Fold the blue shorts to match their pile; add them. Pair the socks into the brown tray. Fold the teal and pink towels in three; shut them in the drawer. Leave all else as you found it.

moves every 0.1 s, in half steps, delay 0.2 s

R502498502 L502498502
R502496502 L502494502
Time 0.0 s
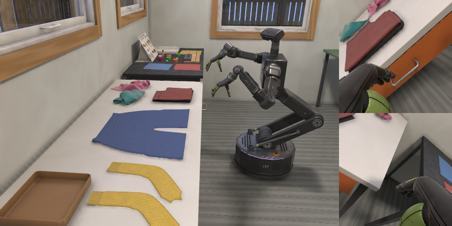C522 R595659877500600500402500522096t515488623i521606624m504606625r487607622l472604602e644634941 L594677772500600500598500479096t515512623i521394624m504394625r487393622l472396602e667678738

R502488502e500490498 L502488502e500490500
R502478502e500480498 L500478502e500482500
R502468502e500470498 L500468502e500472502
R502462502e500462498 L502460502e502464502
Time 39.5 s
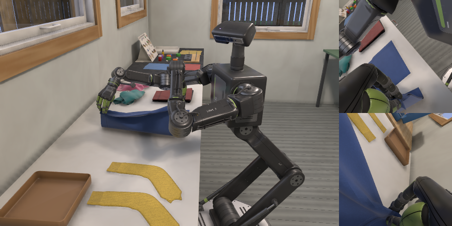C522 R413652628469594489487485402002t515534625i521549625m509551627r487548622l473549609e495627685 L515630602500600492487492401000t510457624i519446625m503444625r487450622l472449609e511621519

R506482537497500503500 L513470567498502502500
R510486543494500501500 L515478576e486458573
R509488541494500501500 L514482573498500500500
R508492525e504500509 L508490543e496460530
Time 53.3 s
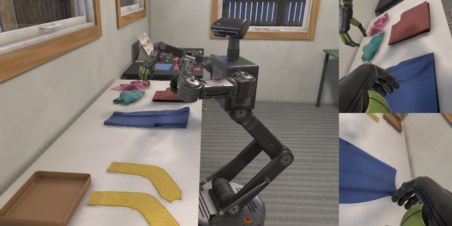C522 R466632724483598504449495414045t515517624i521577625m504577625r487577622l473579609e545610779 L516632651500600499542499409045t515483624i521423625m504423625r487423622l472420609e522598554

hold
hold
hold
R505496495
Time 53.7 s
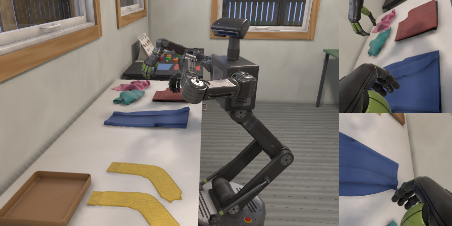C522 R469630726485598510446500416045t515517624i521577625m504577625r487577622l473579609e546609779 L515630647500600500546500411045t515483624i521423625m504423625r487423622l472420609e525598550

R505496495 L503498495
hold
R502496498
hold
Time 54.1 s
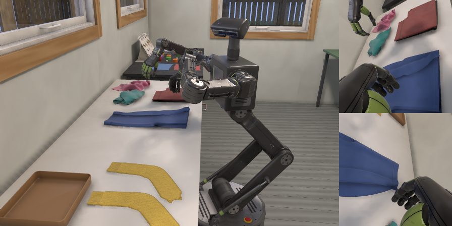C522 R470630725485598510447500415045t515517624i521577625m504577625r487577622l473579609e546609779 L515630646500600500546500411045t515483624i521423625m504423625r487423622l472420609e525598550

hold
R504512474500514502500t500494500i500507500m500506500r500506500l500506500 L503498497
R507528451500528502500t500482500i500519500m500518500r500517500l500514499
R508536443500532502500t500474499i500528499m500526500r501523501l500521494
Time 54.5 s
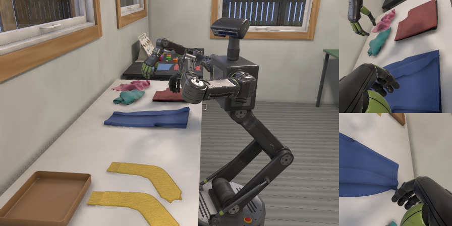C522 R470630725485598510447500415045t515517624i521577625m504577625r487577622l473579609e546609779 L515630646500600500546500411045t515483624i521423625m504423625r487423622l472420609e525598550

R508536445503530503500t500478499m500521500r501519500
R508534443503532503500r500510499
R506532445503532503500r500506499l499506497
R506534445501532504500l499506497
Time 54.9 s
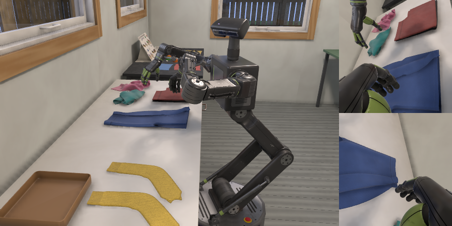C522 R471637715486598514429500429096t515492624i521605625m504603625r488601623l473598606e542613778 L515630646500600500546500411045t515483624i521423625m504423625r487423622l472420609e525598550

R508534445500532502500
R508532445502532502500
R506532443503532503500
R506534443503530503500
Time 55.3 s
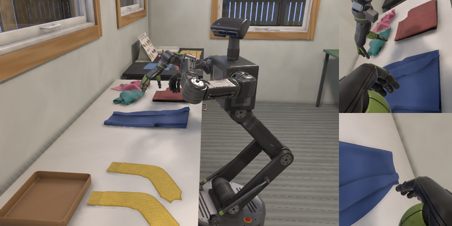C522 R472645703489598518414500448096t515488623i521605624m504606625r488606622l472604602e531623771 L515630646500600500546500411045t515483624i521423625m504423625r487423622l472420609e525598550

R508534445503530503500
R508534445503532503500
R508534443500530502500e450526431
R505546441500518502500e463514445
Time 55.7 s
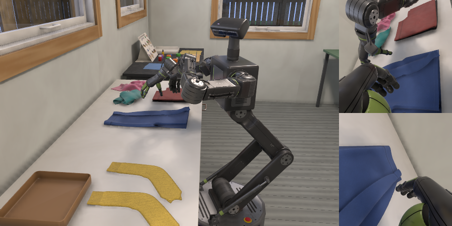C522 R473653691491597523405499470096t515488623i521605624m504606625r488606622l472605602e518633757 L515630646500600500546500411045t515483624i521423625m504423625r487423622l472420609e525598550

R503560442e479524452
R501566440e487536452
R501554452
R503524477
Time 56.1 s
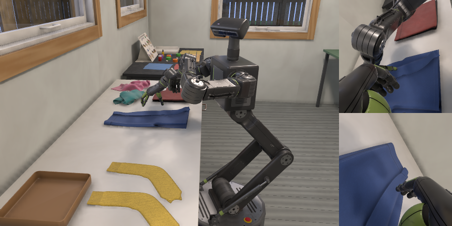C522 R474664679493597525401497484096t515488623i521605624m504606625r488606622l472605602e510639744 L515630646500600500546500411045t515483624i521423625m504423625r487423622l472420609e525598550

hold
hold
hold
hold
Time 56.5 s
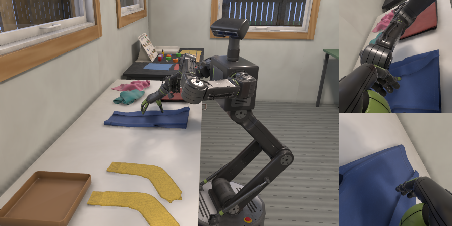C522 R475671672493597525401497484096t515488623i521605624m504606625r488606622l472605602e509643739 L515630646500600500546500411045t515483624i521423625m504423625r487423622l472420609e525598550

hold
R500500502
R499500504
hold
hold
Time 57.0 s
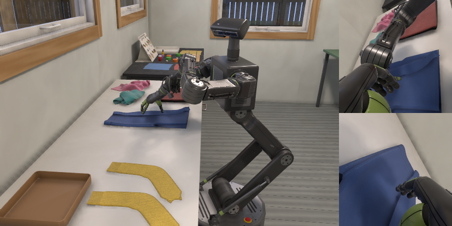C522 R474671673493597525401497484096t515488623i521605624m504606625r488606622l472605602e509643739 L515630646500600500546500411045t515483624i521423625m504423625r487423622l472420609e525598550

hold
R503502497502500500500 L492498463
R505508493 L481498426
R504508489 L477498409
R504508489 L481500416
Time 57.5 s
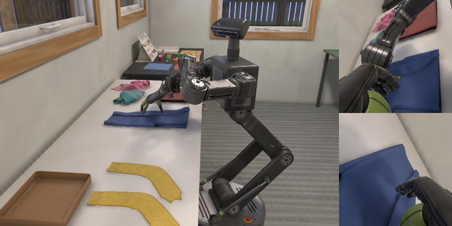C522 R474672673493597525401498484096t515488623i521605624m504606625r488606622l472605602e509643739 L514630643500600500546500411045t515483624i521423625m504423625r487423622l472420609e527599547

R503512495 L488498445
R502518502 L495498477
R501520504500500498500 L498498490
R501518504 L500498492
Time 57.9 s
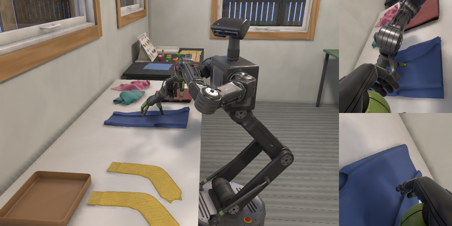C522 R475674671493596525401498484096t515488623i521605624m504606625r488606622l472605602e509645738 L510630626500600500546500411045t515483624i521423625m504423625r487423622l472420609e538603535

R500508510
R501500520
R500498527
R500498527
